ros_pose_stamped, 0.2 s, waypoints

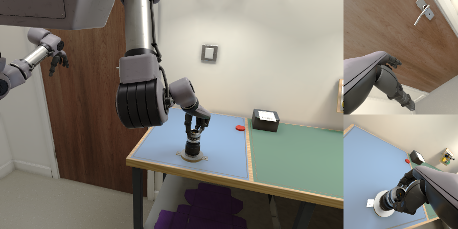R 252 -369 113, 0 0 -100, 87 -48 0, 41, tips 12 17 124, 23 73 125, 5 74 126, -12 43 56, -28 40 51. L 419 354 252, 17 30 -94, -98 -2 -18, 96, tips 15 12 123, 26 -105 124, 5 -106 125, -16 -106 122, -40 -102 103. Base. Camera -575 -470 544, 89 21 -40, 25 -97 5
right_pose: {position: {x: 0.2519, y: -0.3693, z: 0.1134}, orientation: {x: 0.862, y: 0.507, z: 0.002, w: 0.001}}
right_gripper: {position: 0.0415}
right_thumb: {thumb_x: 0.0124, thumb_y: 0.0172, thumb_z: 0.1242}
right_index: {index_x: 0.0228, index_y: 0.0730, index_z: 0.1254}
right_middle: {middle_x: 0.0050, middle_y: 0.0744, middle_z: 0.1259}
right_ring: {ring_x: -0.0118, ring_y: 0.0434, ring_z: 0.0556}
right_little: {little_x: -0.0278, little_y: 0.0403, little_z: 0.0507}
left_pose: {position: {x: 0.4193, y: 0.3538, z: 0.2523}, orientation: {x: -0.712, y: 0.680, z: 0.043, w: 0.169}}
left_gripper: {position: 0.0960}
left_thumb: {thumb_x: 0.0150, thumb_y: 0.0120, thumb_z: 0.1231}
left_index: {index_x: 0.0259, index_y: -0.1054, index_z: 0.1244}
left_middle: {middle_x: 0.0050, middle_y: -0.1062, middle_z: 0.1253}
left_ring: {ring_x: -0.0161, ring_y: -0.1063, ring_z: 0.1217}
left_little: {little_x: -0.0397, little_y: -0.1020, little_z: 0.1032}
base: {forward: 0.0000, left: 0.0000, turn_left: 0.000}

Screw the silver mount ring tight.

right_pose: {position: {x: 0.2517, y: -0.3708, z: 0.1134}, orientation: {x: 0.916, y: 0.401, z: -0.001, w: 0.001}}
right_gripper: {position: 0.0267}
right_thumb: {thumb_x: 0.0194, thumb_y: 0.0520, thumb_z: 0.1133}
right_index: {index_x: 0.0218, index_y: 0.0556, index_z: 0.1213}
right_middle: {middle_x: 0.0050, middle_y: 0.0548, middle_z: 0.1193}
right_ring: {ring_x: -0.0116, ring_y: 0.0435, ring_z: 0.0555}
right_little: {little_x: -0.0276, little_y: 0.0404, little_z: 0.0506}
left_pose: {position: {x: 0.4189, y: 0.3533, z: 0.2520}, orientation: {x: -0.712, y: 0.680, z: 0.043, w: 0.168}}
